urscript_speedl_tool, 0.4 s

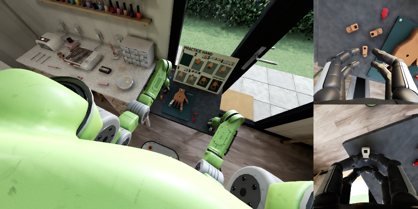R 417 770 200, 8 99 11, -77 0 63, 12, tips 19 -13 146, 18 14 146, -18 5 145, -18 -5 145. L 42 706 473, 0 100 0, 100 0 -4, 27, tips 19 22 146, 18 -22 146, -18 -22 146, -18 21 146. Base. Camera 794, 0 90 44, 100 0 0

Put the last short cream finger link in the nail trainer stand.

speedl(in_tool([-0.006, 0.050, -0.078, -0.05, -0.01, -0.46]), a=5) # right
rq_move(255) # right
set_thumb([0.000, 0.000, 0.000]) # right
set_index([0.000, 0.000, 0.000]) # right
set_middle([0.000, 0.000, 0.000]) # right
set_ring([0.000, 0.000, 0.000]) # right
speedl(in_tool([0.000, 0.000, 0.000, 0.00, 0.00, 0.00]), a=5) # left
rq_move(200) # left
set_thumb([0.000, 0.000, 0.000]) # left
set_index([0.000, 0.000, 0.000]) # left
set_middle([0.000, 0.000, 0.000]) # left
set_ring([0.000, 0.000, 0.000]) # left
set_base([0.000, 0.000, 0.000])
